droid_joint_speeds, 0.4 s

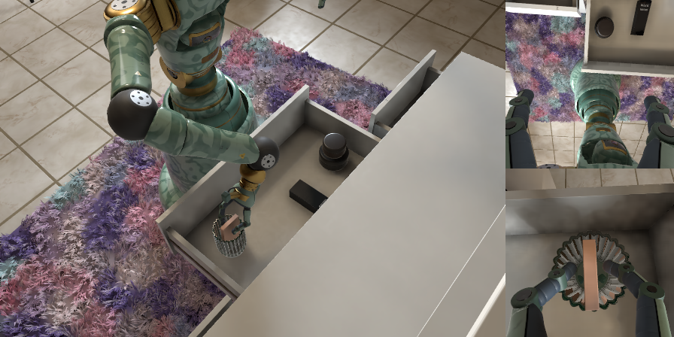R joints 108 43 -127 97 68 -92 -123, 416 -303 95, -1 -66 -75, -100 -1 2, 20, tips 0 -16 96, 0 15 97. L joints 149 25 -108 83 132 -100 145, 389 72 425, 0 1 -100, 0 -100 -1, 83, tips 0 50 96, 0 -49 97. Torso joints 179. Camera 799 -565 916, -44 39 -81, 74 67 -8

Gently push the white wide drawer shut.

[0.20, -0.01, -0.01, 0.29, -0.02, -0.24, -0.09, 0.75, 0.000, 0.000, 0.000, 0.000, 0.000, 0.000, 0.00, 0.00, 0.00, 0.00, 0.00, 0.00, 0.00, 0.00, 0.000, 0.000, 0.000, 0.000, 0.000, 0.000, 0.000]
